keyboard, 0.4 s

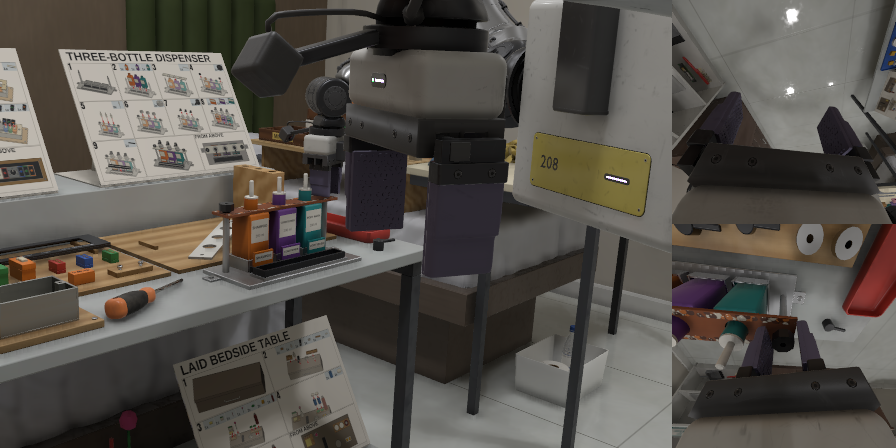R -10 271 1453, 0 100 0, 45 0 90, 32. L 50 106 444, 0 100 0, -38 0 93, 94. Base. Camera 400, 1 23 97, 100 -4 0

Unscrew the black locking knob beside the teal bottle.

R> r1 e48
